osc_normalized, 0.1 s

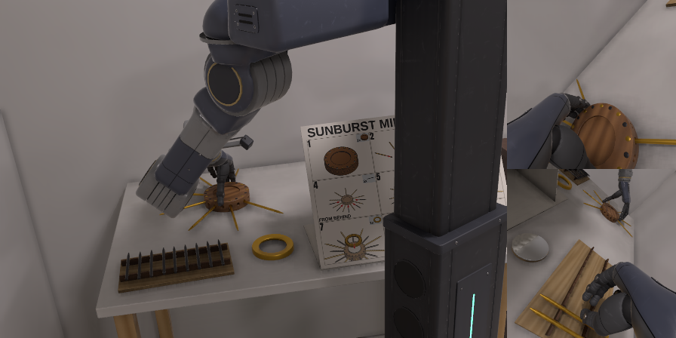R 360 -468 864, 0 1 -100, 45 89 1, 10, tips 15 35 124, 23 59 125, 7 59 125, -10 40 66, -22 39 59. L 576 11 830, 0 0 -100, -74 67 0, 96, tips 15 21 119, 21 -110 122, 4 -109 124, -12 -108 121, -28 -105 102. Base. Camera -626 634 1479, 79 -47 -40, -54 -84 -9

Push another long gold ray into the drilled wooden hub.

[0.001, -0.011, -0.003, 0.000, 0.000, 0.000, 0.80, 0.000, 0.000, 0.000, 0.000, 0.000, 0.000, 0.000, 0.000, 0.000, 0.000, 0.000, 0.000, 0.000, 0.000, 0.000, 0.000, 0.000, 0.000, 0.000, 0.000, 0.000, -1.00, 0.000, -0.012, -0.001, 0.000, 0.000, 0.000, 0.000, -0.030, -0.007, 0.000, -0.008, 0.000, 0.000, 0.000, 0.000, 0.000, 0.000, 0.000]
